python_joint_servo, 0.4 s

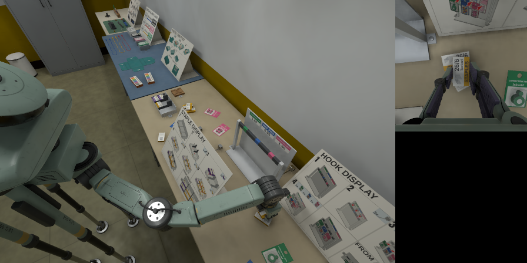R joints 43 93 -78 50 -94 87 -7, 926 -199 40, 24 6 -97, 25 -97 0, 35. Torso joints 619. Base. Camera 612 -459 847, 8 68 -73, 99 -13 -2
arm.servo_j([0.751, 1.619, -1.357, 0.872, -1.640, 1.521, -0.130])
arm.gripper.move(0.035)
torso.move(0.619)
base.move(0.000, 0.000, 0.000)

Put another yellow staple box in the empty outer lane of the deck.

arm.servo_j([0.727, 1.716, -1.325, 0.815, -1.605, 1.593, -0.140])
arm.gripper.move(0.000)
